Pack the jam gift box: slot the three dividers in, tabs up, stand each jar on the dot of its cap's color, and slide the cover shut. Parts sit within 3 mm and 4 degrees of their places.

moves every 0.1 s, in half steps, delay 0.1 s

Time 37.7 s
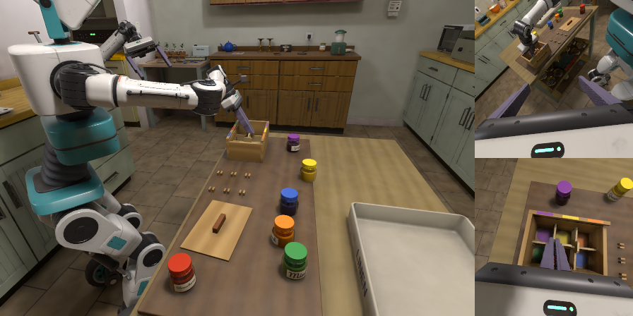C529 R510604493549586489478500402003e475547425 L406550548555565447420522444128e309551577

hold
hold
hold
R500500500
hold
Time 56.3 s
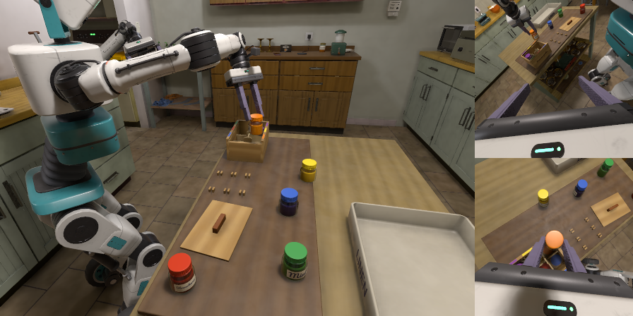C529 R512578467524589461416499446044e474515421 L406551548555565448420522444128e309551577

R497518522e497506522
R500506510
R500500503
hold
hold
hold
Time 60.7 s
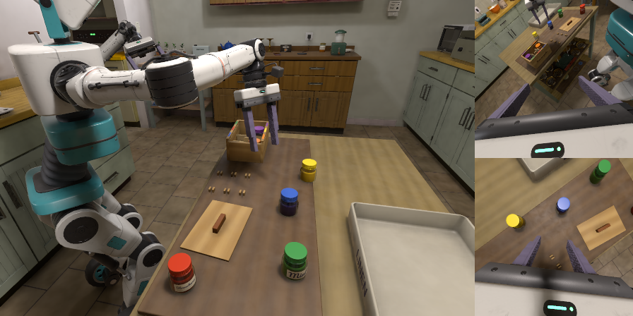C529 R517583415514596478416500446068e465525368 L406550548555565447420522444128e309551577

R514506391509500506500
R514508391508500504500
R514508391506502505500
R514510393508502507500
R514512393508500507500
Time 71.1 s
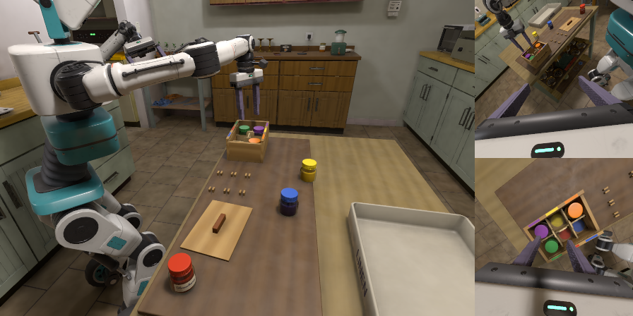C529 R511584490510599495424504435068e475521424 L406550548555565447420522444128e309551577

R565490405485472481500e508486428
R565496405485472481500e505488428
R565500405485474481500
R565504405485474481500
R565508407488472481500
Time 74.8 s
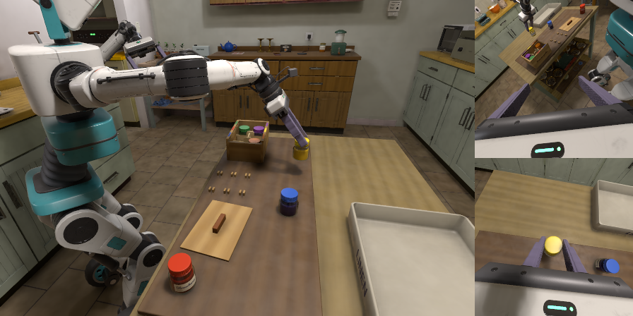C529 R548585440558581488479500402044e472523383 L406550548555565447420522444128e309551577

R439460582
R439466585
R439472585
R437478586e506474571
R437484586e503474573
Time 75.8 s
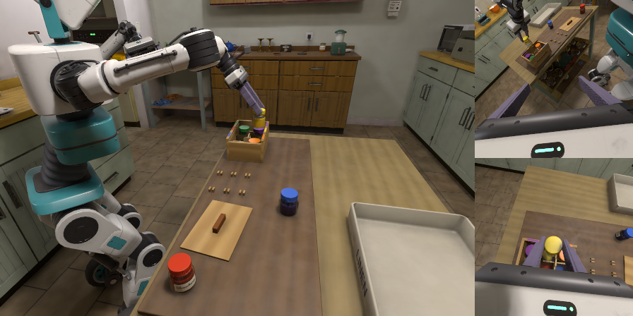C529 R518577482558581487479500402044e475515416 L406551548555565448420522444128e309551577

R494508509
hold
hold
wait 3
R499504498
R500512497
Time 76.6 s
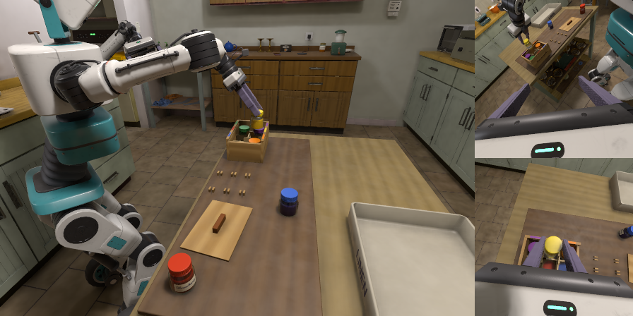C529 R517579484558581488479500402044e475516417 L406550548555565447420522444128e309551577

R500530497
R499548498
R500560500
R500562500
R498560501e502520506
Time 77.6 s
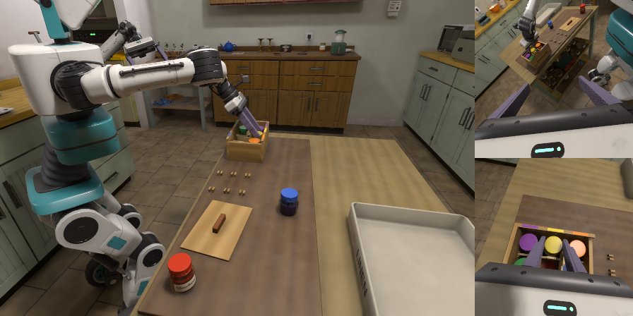C529 R517602483558581488479500402044e476526420 L406550548555565448420522444128e309551577

R499500498
hold
R500500500500500500510
R500500500500500500503
hold
hold
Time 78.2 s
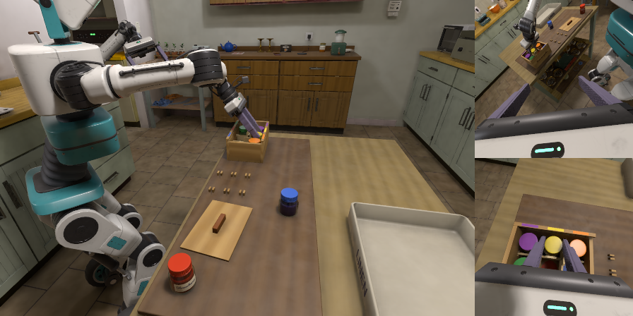C529 R517602483558581488479500402044e476526420 L406550548555565447420522444128e309551577

hold
hold
hold
hold
R500486500
R500470500
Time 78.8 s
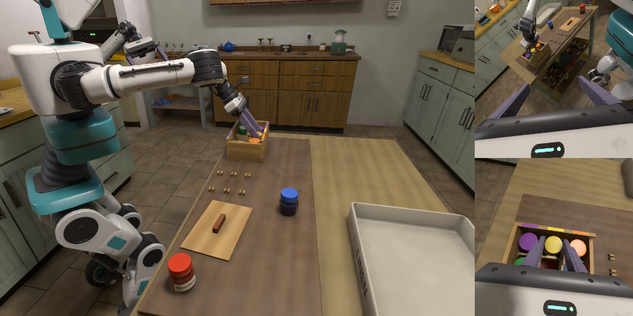C529 R517602483558581488479500402047e476525419 L406550548555565447420522444128e309551577

R500448500
R501434494500498500521
R507430467499490508500
R511440436495480516500
R517460411495476519500
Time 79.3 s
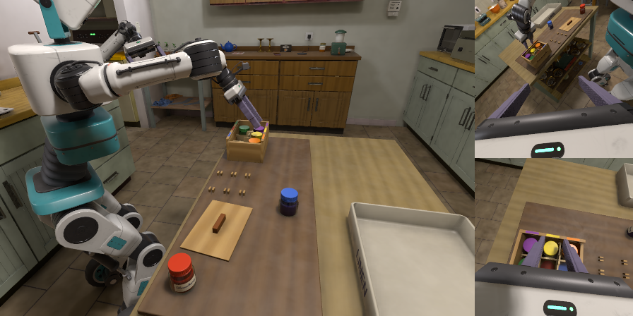C529 R518588481556582489482499402047e476520414 L406551548555565447420522444128e309551577

R519480400496476521500e488494386
R518492395496476521500
R518498393496476521500
R518504393496476521500
R518506393495476519500
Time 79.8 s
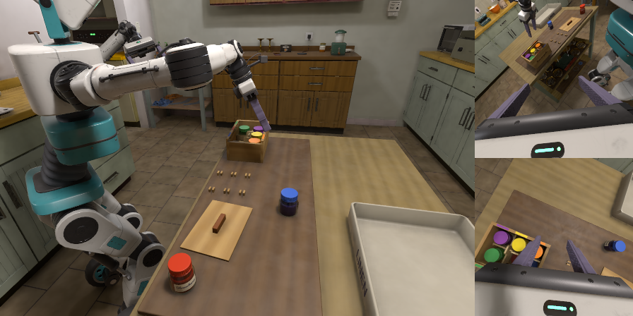C529 R522582451539592499508495400068e470521378 L406550548555565447420522444128e309551577

R518508393493476520500
R518510393493476520500
R518514393495476519500
R517516391495476519500
R518520393495476519500
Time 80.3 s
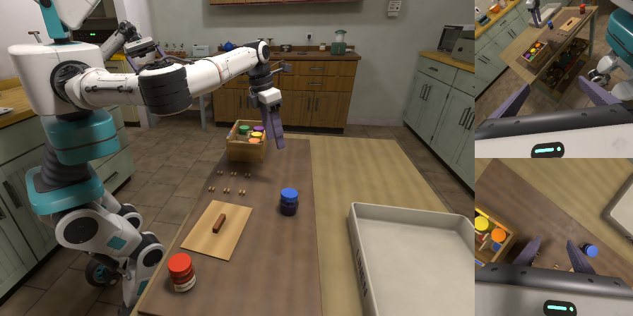C529 R527585421521598502532495405068e462527363 L406550548555565447420522444128e309551577

R518522393493476520500
R518528395493476520500
R516532399495476519500
R512534423497482512500
R509532450498490507500
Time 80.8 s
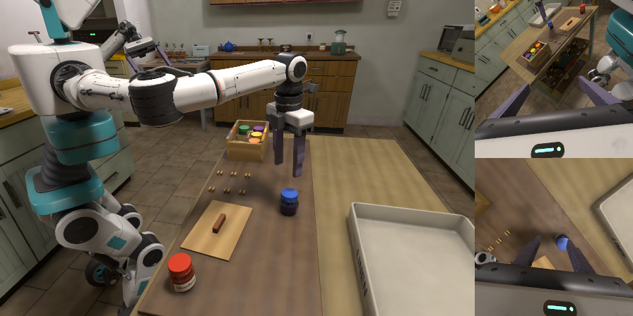C529 R531592393502600501552500415068e461530361 L406550548555565447420522444128e309551577

R506522475
R503510490498498501500
R500504497
hold
hold
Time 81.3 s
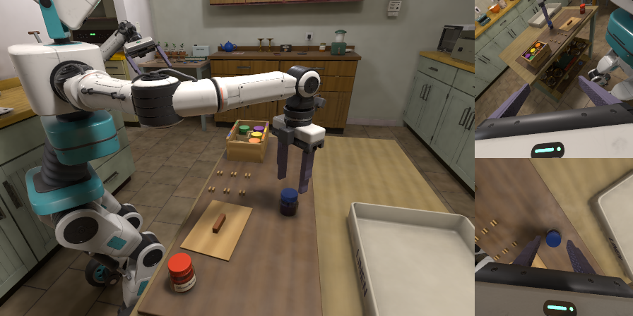C529 R532596388500600500555500416068e461530362 L406550548555565447420522444128e309551577

hold
hold
R501518502
R501534502
R501540502e501498504
R501534502
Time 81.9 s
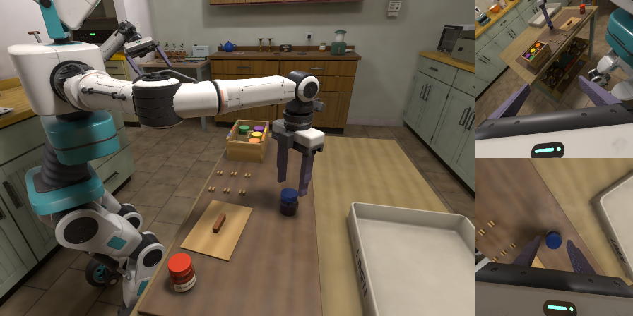C529 R532601388500600500555500416068e462531362 L406550548555565447420522444128e309551577

R501522502
R500512500500500500470
R500504500
R500502500
hold
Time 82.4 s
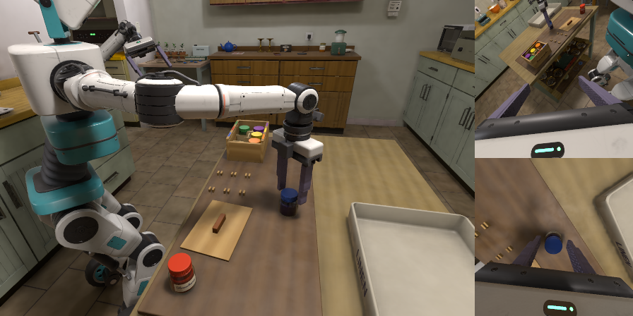C529 R532606389500600500555500416068e462531363 L406550548555565447420522444128e309551577

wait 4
R500500500500500500493
R500500500500500500504
hold
hold
R500478500
R498456504
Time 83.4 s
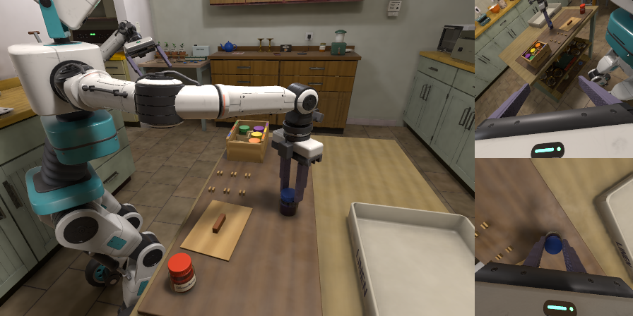C529 R532605388500600500555500416044e462531362 L406550548555565447420522444128e309551577

R488436527
R478428550
R472434572
R464448585
R461460590
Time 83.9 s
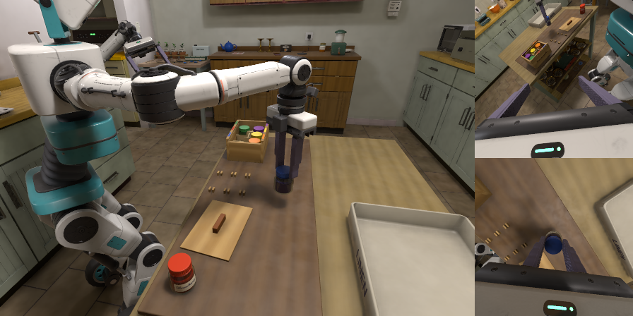C529 R527589401500600500555500416044e463527364 L406550548555565447420522444128e309551577

R459466592500500500500
R459470594e515476529
R459474597
R460476596
R460480596
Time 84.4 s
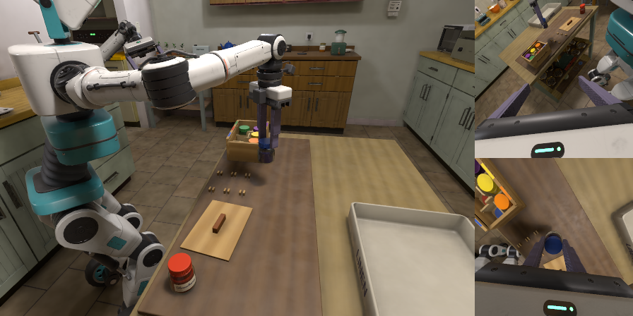C529 R518581424501600500555499416044e466523370 L406550548555565448420522444128e309551577

R457482596
R459484597
R459486597
R459490597
R459498597e514480570
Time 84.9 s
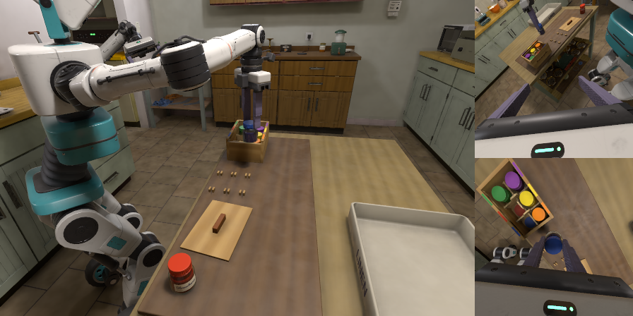C529 R507577450500600499555499416044e472518385 L406550548555565448420522444128e309551577

R462504592e511482570
R471512570e506492551
R480520546
R491518522
R497506510
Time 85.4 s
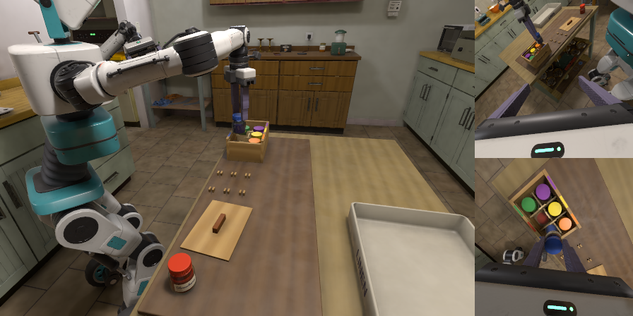C529 R498579472500600499555499416044e475515401 L406551548555565448420522444128e309551577

R500500503500502500500
hold
R500500500500500500500
hold
hold
R500504497
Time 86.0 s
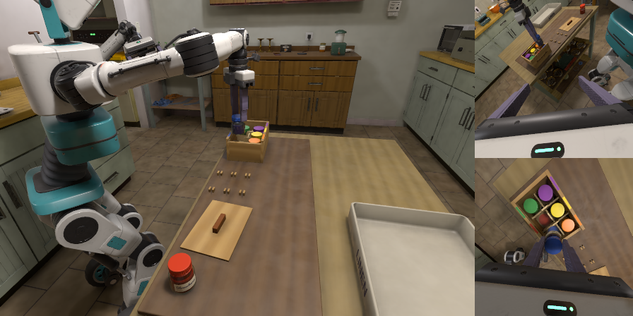C529 R498580473500600500554500416044e475515402 L406550548555565447420522444128e309551577

R500512497
R500530500
R500546500
R500558500
R500562500
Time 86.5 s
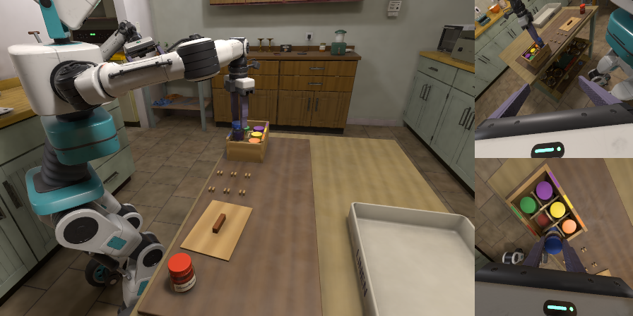C529 R498590473500600500554500416044e476519401 L406550548555565447420522444128e309551577

R500562500
R500556500
R500542500
R500526500
R500510500
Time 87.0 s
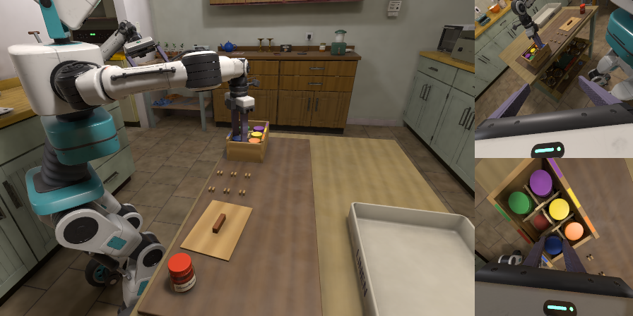C529 R498603473500600500554500416044e477525402 L406550548555565447420522444128e309551577

hold
R500500500
hold
R500502500501500502510
R500502500500500500504
R500500500500500500500
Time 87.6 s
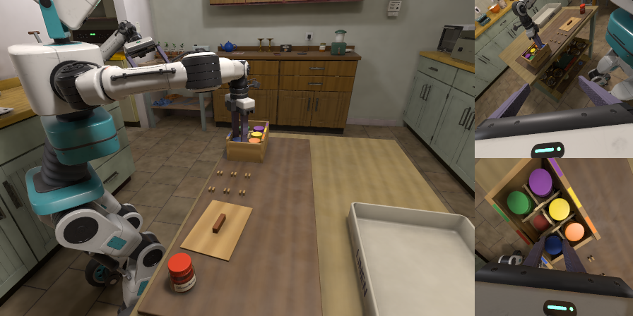C529 R498604473500600500554500416044e477525402 L406550548555565447420522444128e309551577

hold
hold
hold
hold
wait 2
R500486500
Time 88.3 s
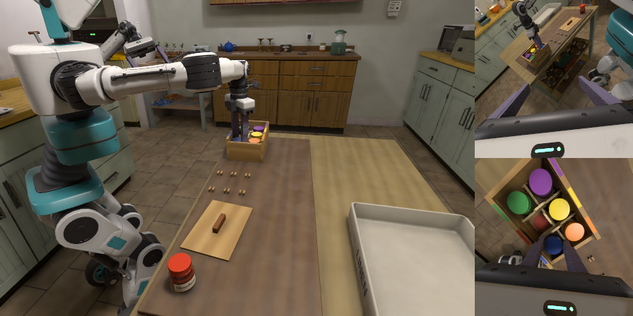C529 R498604473500600500554500416048e477525402 L406550548555565447420522444128e309551577

R500470500
R500448500e496474498
R498434494500502500520
R492432466500506500500
R486442433500512500500
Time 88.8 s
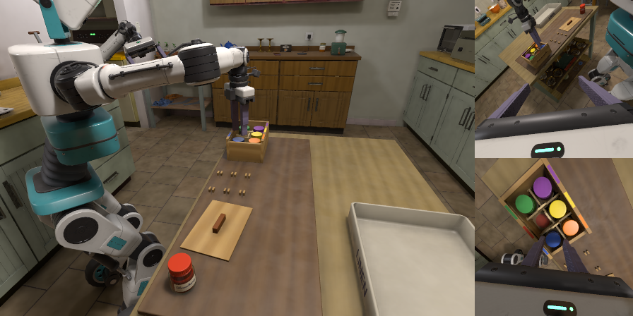C529 R498592472500600500553500415048e476521401 L406551548555565447420522444128e309551577

R482462408500516500500
R478478399498518501500
R477488394498518501500
R477492391498518501500
R477494391498516501500
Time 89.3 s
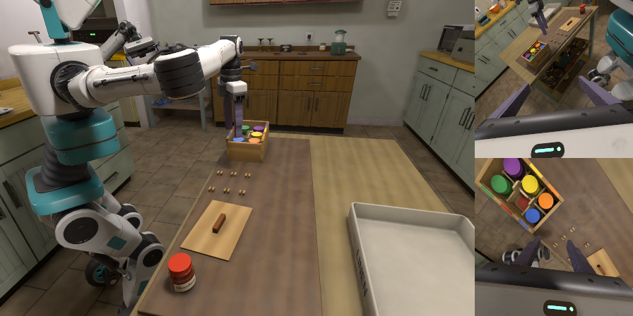C529 R491583443501600501538500408068e467523372 L406550548555565447420522444128e309551577

R478498393498516501500
R478500393498518501500
R477502391498518501500
R477502391498516501500
R478504393498516501500
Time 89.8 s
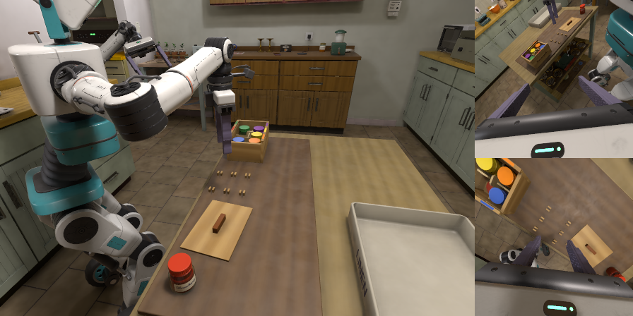C529 R485583417501600501524501403068e454532353 L406550548555565447420522444128e309551577

R478504393498518501500e425552449
R477506394498518501500e423544456
R477510394498516501500e413524456
R477510391497516502500e410504458
R478508393498518501500e410486465
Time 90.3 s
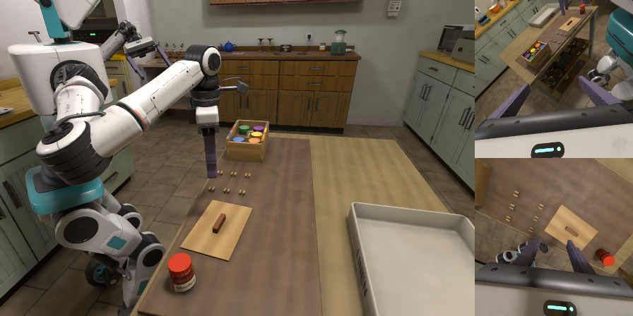C529 R479585388500600501509501400068e431544339 L406550548555565447420522444128e309551577

R478510393497518500500e406474469
R478512393497516500500e409460477
R478514393498516501500e411450483
R478516396500516500500e420444491 Le500500500
R478518396499518498500e433462498
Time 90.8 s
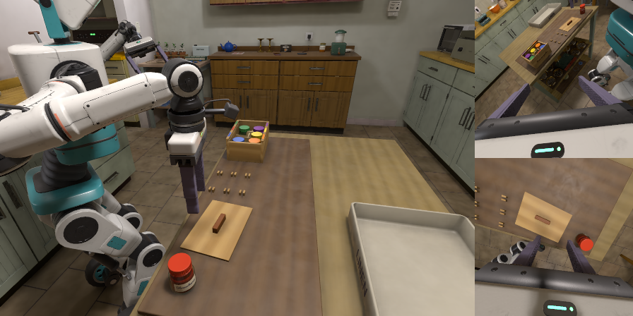C529 R472588356499600501491501400068e402533331 L406550548555565447420522444128e309551577

R481520396499518498500e447492500
R480524402500516500500e456506501
R484530424498510501500e473508501
R489528450497504500500
R496518475
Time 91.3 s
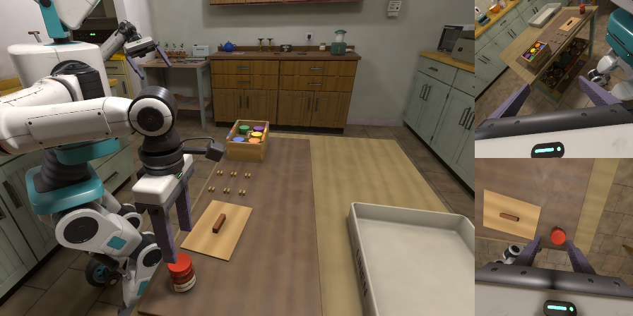C529 R467595334500600500480500402068e392533332 L406550548555565447420522444128e309551577

R498510491
hold
R500500500
hold
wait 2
R500518500500502500500
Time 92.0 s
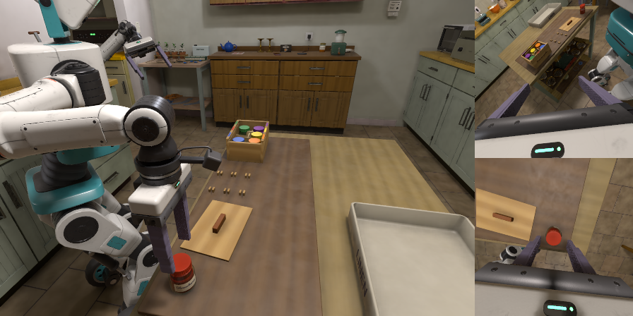C529 R466596332500600500480500402068e391533332 L406550548555565447420522444128e309551577

R500536500
R500540500
R500536500
R500524500
R503512500500500500470
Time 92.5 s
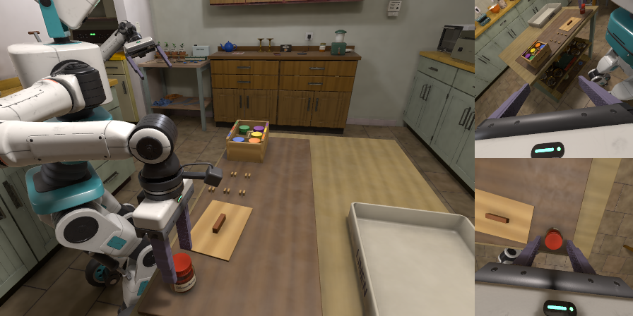C529 R466605332500600500479500402068e391535332 L406550548555565447420522444128e309551577

hold
R500502500
hold
hold
hold
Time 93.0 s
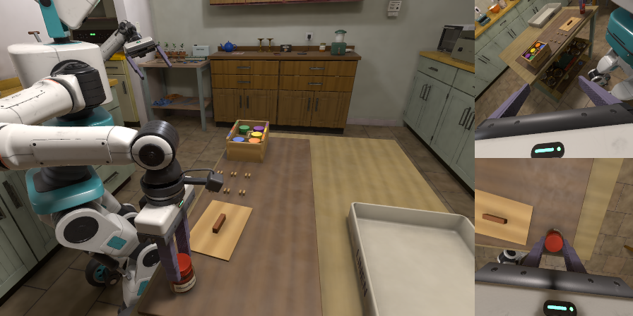C529 R467606332500600500479500402044e391535332 L406550548555565447420522444128e309551577

R500480500e497500500
R501456504500500500493e502494499
R506440534500500500504e509490498
R513438566
R518448589
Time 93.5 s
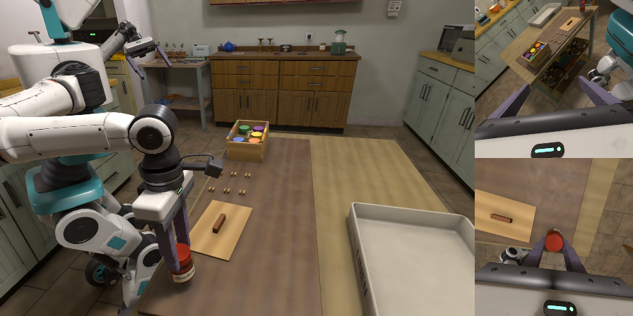C529 R468596337500600500479500402044e393533332 L406550548555565447420522444128e309551577

R519460601
R520468605e553496500
R522474607e565502503
R523476606
R522478607
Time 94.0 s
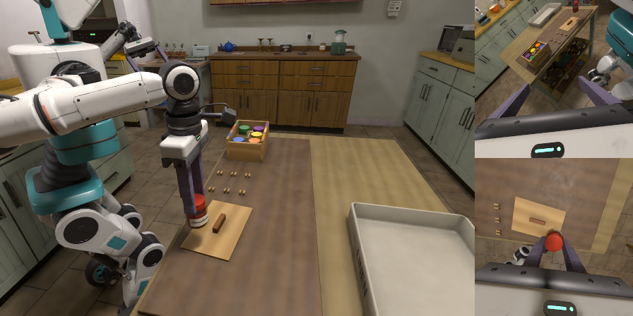C529 R473587362500600499479499402044e405531332 L406550548555565448420522444128e309551577

R520480605
R522482607
R523484609e596506533
R522484607e600510545
R522484607
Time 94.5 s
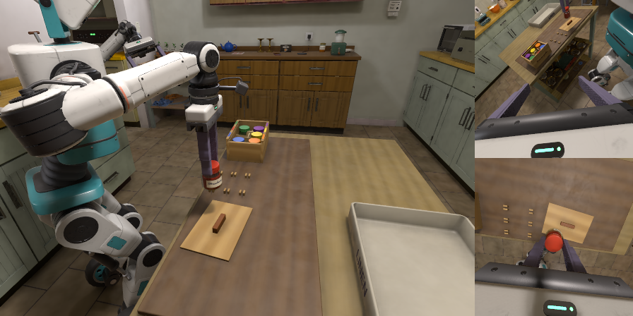C529 R480582394500600499479499402044e435531340 L406550548555565448420522444128e309551577

R520486608
R521488610
R523488609
R523490609
R523490609
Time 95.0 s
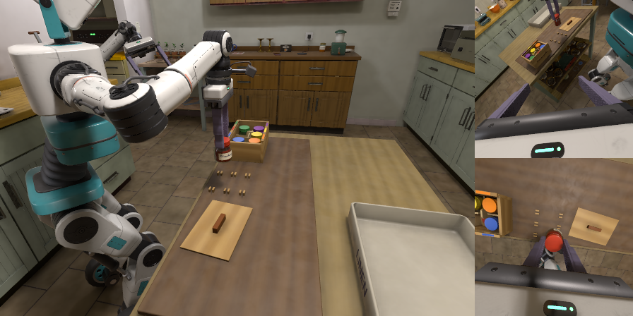C529 R486579420499600499479499402044e456533355 L406550548555565448420522444128e309551577

R522490607e562500594
R523492609e553496595
R521494610e545494599
R521496610e534484597 Le498500501
R523496609e525476599
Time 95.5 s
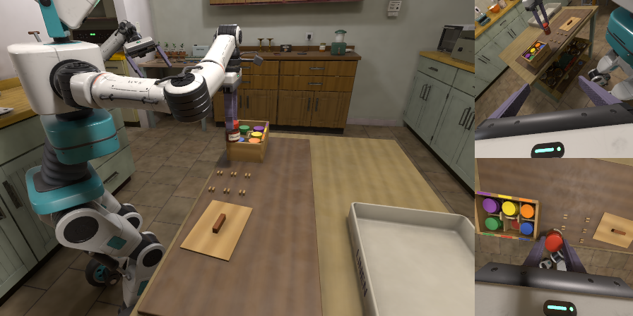C529 R492577453499600499479499402044e474532388 L406550548555565448420522444128e308550577

R523498609e517472598
R522502607e510476598
R522506601e503486596
R519514581
R513518556
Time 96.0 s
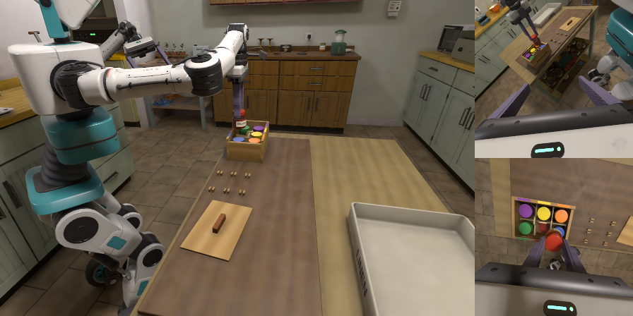C529 R499578481499600499479499402044e477528414 L406550548555565448420522444128e308550577

R508514530
R504506512
hold
hold
hold
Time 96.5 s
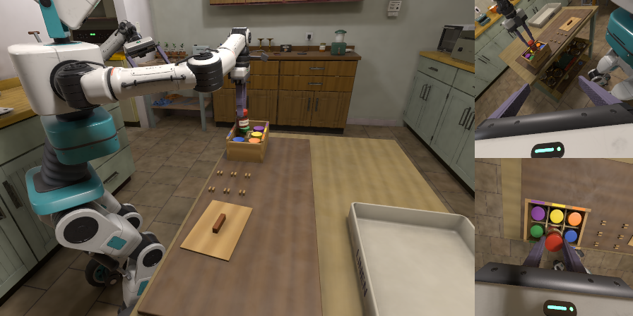C529 R500580487500600500479500402044e477528418 L406550548555565447420522444128e308550577

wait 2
R499506498
R497514500
R497532500
R500546500
R500558500
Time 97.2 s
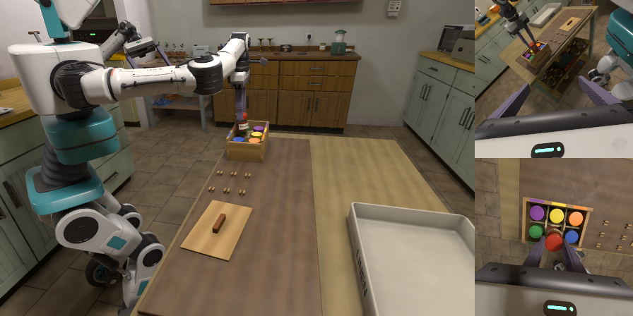C529 R500587487500600500479500402044e477531416 L406550548555565447420522444128e308550577

R500562500
R500562500
R500556500
R497542500
R500526500
